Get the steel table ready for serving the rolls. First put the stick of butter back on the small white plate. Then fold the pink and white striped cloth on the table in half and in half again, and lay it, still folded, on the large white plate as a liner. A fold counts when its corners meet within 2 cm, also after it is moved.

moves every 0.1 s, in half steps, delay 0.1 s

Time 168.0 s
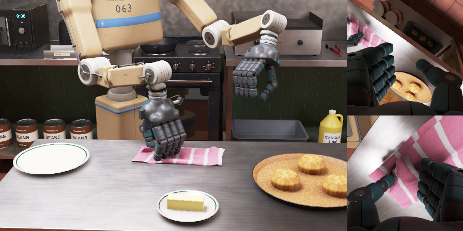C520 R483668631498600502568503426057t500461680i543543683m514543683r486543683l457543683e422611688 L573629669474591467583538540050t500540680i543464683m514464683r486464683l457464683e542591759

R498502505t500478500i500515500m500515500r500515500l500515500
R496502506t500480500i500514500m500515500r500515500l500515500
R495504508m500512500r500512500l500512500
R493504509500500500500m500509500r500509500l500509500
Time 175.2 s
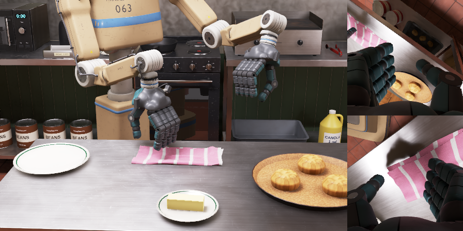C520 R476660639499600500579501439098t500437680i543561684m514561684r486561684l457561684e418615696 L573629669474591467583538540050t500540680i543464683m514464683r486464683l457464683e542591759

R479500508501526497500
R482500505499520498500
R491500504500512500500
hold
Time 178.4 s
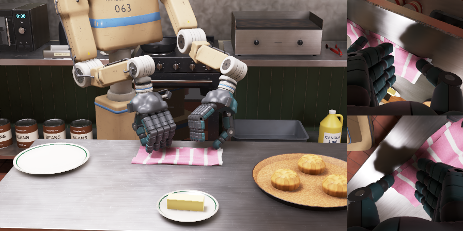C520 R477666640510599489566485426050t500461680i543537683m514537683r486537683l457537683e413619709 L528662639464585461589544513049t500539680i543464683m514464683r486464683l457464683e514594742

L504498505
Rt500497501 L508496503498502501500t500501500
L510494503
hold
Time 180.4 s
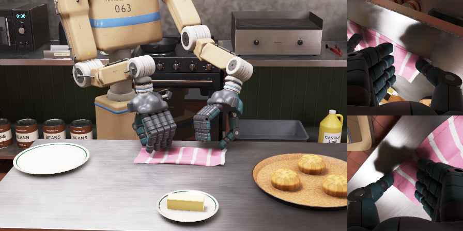C520 R477666640510599489566485426051t500460680i543537683m514537683r486537683l457537683e413619708 L533662638464584460589544512049t500539680i543464683m514464683r486464683l457464683e519590740

hold
hold
R498492505 L495478510
R496480506500500500500 L500460517
R490476508506500504500t500499501 L518446530497504497500t500501500
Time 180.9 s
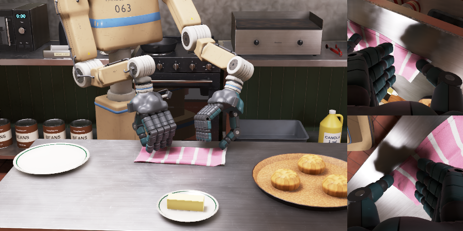C520 R477666640510599489566485426052t500459681i543537683m514537683r486537683l457537683e413619708 L534661638464585461589544512050t500540681i543464683m514464683r486464683l457464683e519591741

R483480513510500509500t500501500 L533446547495508493500t500499500
R480486516513500512500 L546450560495510491500
R480492516514500514500t500502499 L551456568494512489500
R486496509510500509500 L555462573494512489500
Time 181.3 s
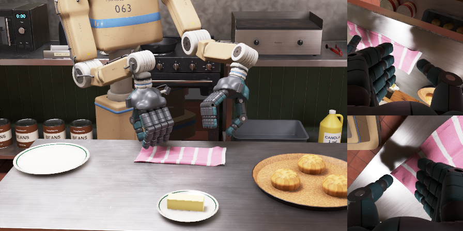C520 R474662642504600496566494425053t500458681i543537683m514537683r486537683l457537683e414618704 L541651647466585460591540508051t500541681i543464683m514464683r486464683l457464683e520597749

L555464573496512491500
L555462573496512491500
L557462572496512491500
L555464571496512491500
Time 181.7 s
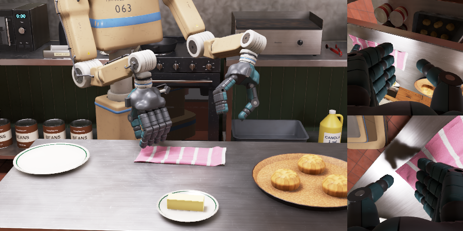C520 R472661643500600500566500425051t500460680i543537683m514537683r486537683l457537683e414617701 L554642663470586459595532499051t500541681i543464683m514464683r486464683l457464683e526602760

L551464566496510491500
L543470557497508493500
L533476543498508494500
L518488525
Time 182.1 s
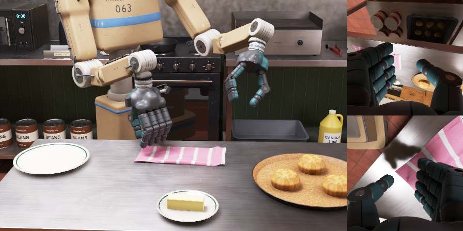C520 R472661643500600500566500425051t500460680i543537683m514537683r486537683l457537683e414617701 L565635677473587459596525491051t500541681i543464683m514464683r486464683l457464683e535602771

L504496509
hold
hold
R506500500500518500500t500497500i500503500m500503500r500503500l500503500
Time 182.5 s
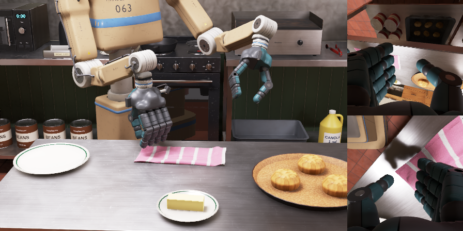C520 R472661643500600500566500425051t500460680i543537683m514537683r486537683l457537683e414617701 L567634680473587459596524489051t500541681i543464683m514464683r486464683l457464683e537601773

R517498494500540500500
R524498491501556497500t500497500 L499498503
R526498490501564497500
R525498488501568497500
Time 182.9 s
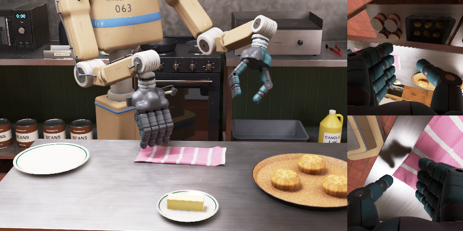C520 R476661641500600500544500410055t500458680i543539683m514539683r486539683l457539683e417616699 L567634680473587460596524489051t500541681i543464683m514464683r486464683l457464683e537601773

R527496488501568497500
R527496488501568497500
R527496488501568497500
R528498489501568497500
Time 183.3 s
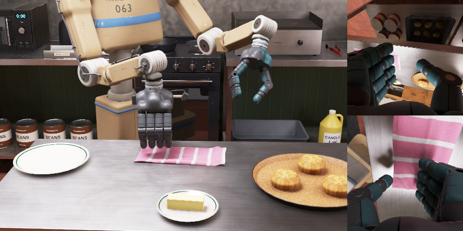C520 R482661638501600500493500400056t500457680i543540683m514540683r486540683l457540683e421614695 L567634680473587460596524489051t500541681i543464683m514464683r486464683l457464683e537601773

R528498489499568498500
R527496488501568497500
R527496488501568497500
R525496488501568497500
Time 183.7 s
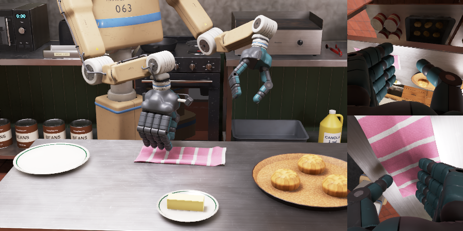C520 R489661635501600500443501418056t500457680i543540683m514540683r486540683l457540683e426611691 L567634680473587460596524489051t500541681i543464683m514464683r486464683l457464683e537601773

R526498490501568497500
R527496488501568497500
R528496489501566497500
R525496488501566497500
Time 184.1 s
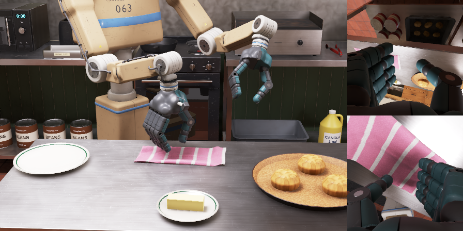C520 R495660631502600500409502458056t500457680i543540683m514540683r486540683l457540683e430608687 L567634680473587460596524489051t500541681i543464683m514464683r486464683l457464683e537601774

R524498491501564497500
R521498492501554497500
R517496494501540497500
R506496498501522497500
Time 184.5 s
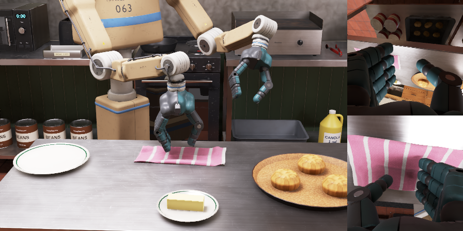C520 R501660629502600499400502504056t500457680i543540683m514540683r486540683l457540683e434605684 L567634680473587460596524489051t500541681i543464683m514464683r486464683l457464683e537601774

hold
hold
R497500503
R499502503
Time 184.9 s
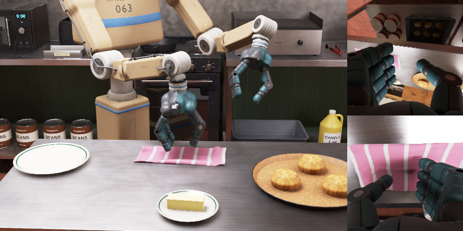C520 R502660628503600500401503514056t500457680i543540683m514540683r486540683l457540683e435604683 L567634680473587460596524489051t500541681i543464683m514464683r486464683l457464683e537601774

R501516497500498500500
R502528495500496500500
R499532496
R498526501
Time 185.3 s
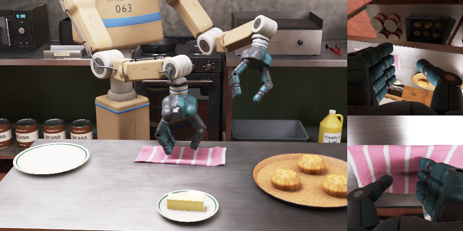C520 R503664627503600500401503513057t500457680i543540683m514540683r486540683l457540683e435603683 L568634680473587460596524489051t500541681i543464683m514464683r486464683l457464683e537601774

R497518503
R498510505
hold
R497506503i500501500m500501500r500501500l500501500
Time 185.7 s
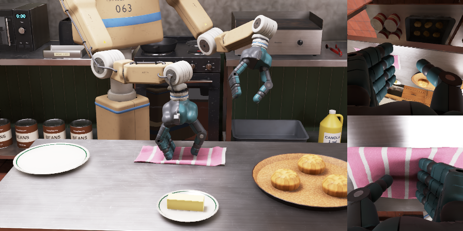C520 R503667627503600500401503512056t500457680i543540683m514540683r486540683l457540683e436603682 L567634680473587460596524489051t500541681i543464683m514464683r486464683l457464683e537601774

hold
hold
R495506504t500503500i500498500m500498500r500498500l500498500
Rt500505500i500496500m500496500r500496500l500496500
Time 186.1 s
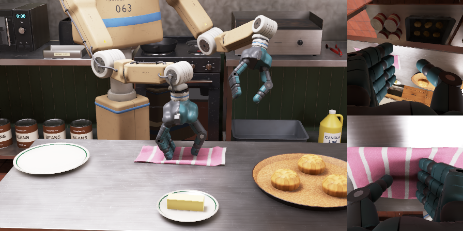C520 R503668627502600500401502512057t500457680i543540683m514540683r486540683l457540683e436603682 L568634680473587460596524489051t500541681i543464683m514464683r486464683l457464683e537601773

hold
Rt500505500i500496500m500496500r500496500l500496500
Rt500505500i500496500m500496500r500496500l500496500
Rt500505500i500496500m500496500r500496500l500496500
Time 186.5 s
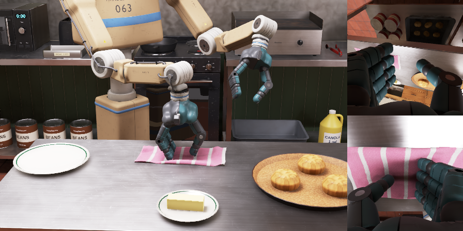C520 R503668627502600500401502512050t500461680i543537683m514537683r486537683l457537683e436603682 L567634680473587460596524489051t500541681i543464683m514464683r486464683l457464683e537601773

Rt500505500i500496500m500496500r500496500l500496500
R497506503499500496500t500505500i500496500m500496500r500496500l500496500
Rt500505501i500496501m500496501r500496501l500496501
Rt500505500
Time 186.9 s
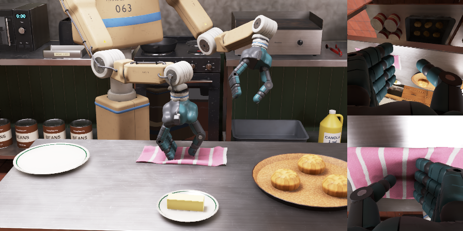C520 R503668627502600500401502512041t500466680i543533683m514533683r486533683l457533683e436603682 L567634680473587460596524489051t500541681i543464683m514464683r486464683l457464683e537601773

R498506505499500496500t500505500i500496501m500496501r500496501l500496501
Rt500506500i500495500m500495500r500495500l500495500
R498506505499500496500i500495500m500495500r500495500l500495500
Rt500505500i500495500m500495500r500495500l500495500
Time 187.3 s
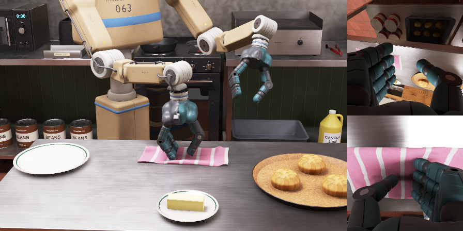C520 R503667627503600500401503512032t500471680i543528684m514528684r486528684l457528684e436603682 L567634680473587460596524489051t500541681i543464683m514464683r486464683l457464683e537601773

R497506503499500496500t500505500i500495500m500495500r500495500l500495500
R495506504498500494500t500505500i500496500m500496500r500496500l500496500
Rt500505500i500496500m500496500r500496500l500496500
R498506505499500496500t500505500i500496501m500496501r500496501l500496501
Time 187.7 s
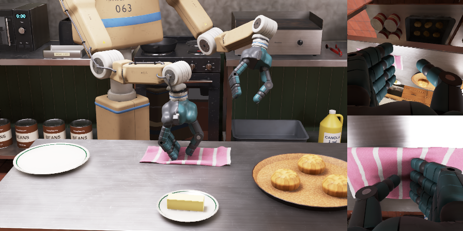C520 R503668626505600500401505512020t500476680i543522683m514522683r486522683l457522683e435604683 L568634680473587460596524489051t500541681i543464683m514464683r486464683l457464683e537601773

R498506505499500496500t500505500i500496501m500496501r500496501l500496501
R498506505498500494500t500505500i500496501m500496501r500496501l500496501
Rt500505500i500495500m500495500r500495500l500495500
Rt500505500i500495500m500495500r500495500l500495500
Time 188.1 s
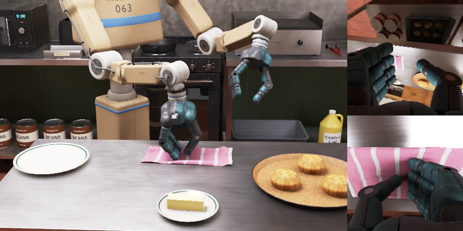C520 R503667627507600499401507512010t500480680i543517683m514517683r486517683l457517683e433605683 L567634680473587460596524489051t500541681i543464683m514464683r486464683l457464683e537601773

R495508504499500498500t500505500i500495500m500495500r500495500l500495500
R495506504t500505500i500496500m500496500r500496500l500496500
Rt500505500i500496501m500496501r500496501l500496501
Rt500505500i500496501m500496501r500496501l500496501
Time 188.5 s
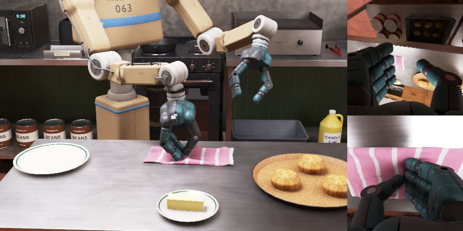C520 R503668626508600499401508512000t500485681i543510683m514510683r486510683l457510683e433605683 L567634680473587460596524489051t500541681i543464683m514464683r486464683l457464683e537601773

Rt500505500i500496501m500496501r500496501l500496501
Rt500506500i500495500m500495500r500495500l500495500
R498506505t500506498i500498499m500498499r500498499l500498499
Rt500515493i500494497m500494497r500494497l500494497
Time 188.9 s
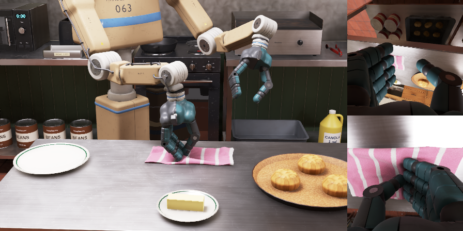C520 R503668626508600499401509512000t500488681i543506684m514506684r486506684l457506684e433605683 L567634680473587460596524489051t500541681i543464683m514464683r486464683l457464683e537601773

Rt500523488i500491496m500491496r500491496l500491496
Rt500524487i500490496m500490496r500490496l500490496
Rm500490496r500490496
hold
Rt500521488i500492496m500492496r500492496l500492496
Rt500505495i500505499m500505499r500505499l500505499
Rt500482500i500517500m500524501r500524501l500517500
Rt500473501i500534501m500532501r500532501l500534501
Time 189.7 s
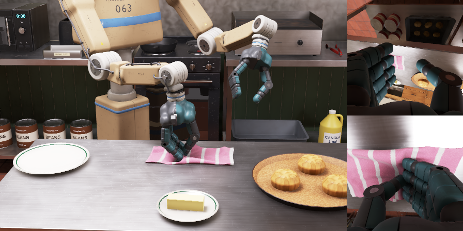C520 R503668626509600499401509512000t500490680i543505683m514505683r486505683l457505683e433605683 L567634680473587460596524489051t500541681i543464683m514464683r486464683l457464683e537601773

R496502506499500503500i500533501m500529501r500529501l500533501
R493506505500500504500t500475501i500528500m500524500r500524500l500528500
R493508505i500519499m500521499r500521499l500522499
R493508505499498503500i500511500m500517499r500517499l500517499
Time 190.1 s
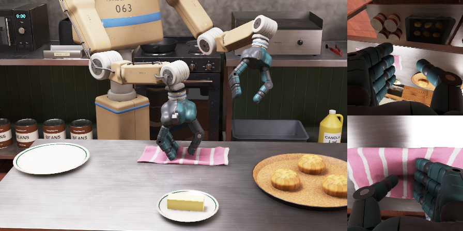C520 R504667627507600499401507513041t500468681i543535683m514535683r486535683l457535683e434604683 L568634680473587460596524489051t500541681i543464683m514464683r486464683l457464683e537601773

hold
R493506505500500500500l500507500
R493506505500500500500t500504499i500501501m500504501r500504501l500504501
Rt500512498i500495501m500496501r500496501l500496501
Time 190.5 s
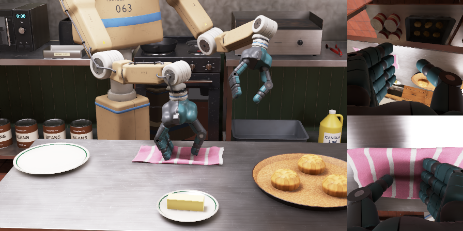C520 R503667627505600500401505512065t500458681i543548682m514548682r486548682l457548682e435604683 L568634680473587460596524489051t500541681i543464683m514464683r486464683l457464683e537601773

R495506504498500501500t500520495i500491500m500491500r500491500l500491500
Rt500523494i500488500m500488500r500488500l500488500
Rt500517495
Rt500508498i500493500m500493500r500493500l500493500
